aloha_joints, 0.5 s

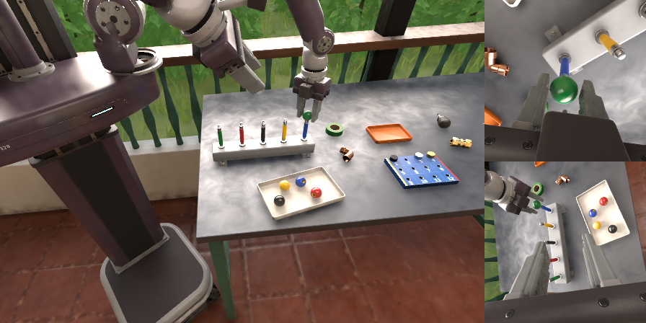R joints -53 28 18 82 51 27 142, 343 310 381, 5 63 -77, 77 -52 -38, 41. L joints 62 52 22 75 0 31 -141, 274 598 136, 0 0 -100, -98 -20 0, 39. Torso joints 823. Camera 682 6 588, -58 45 -68, 65 76 -4
[1.089, 0.909, 0.378, 1.308, 0.002, 0.540, -2.465, 0.42, -0.918, 0.481, 0.313, 1.437, 0.888, 0.463, 2.482, 0.44, 0.823]

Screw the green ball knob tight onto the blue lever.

[1.087, 0.908, 0.383, 1.302, 0.003, 0.541, -1.361, 0.42, -0.916, 0.481, 0.314, 1.437, 0.889, 0.463, 2.481, 0.44, 0.823]
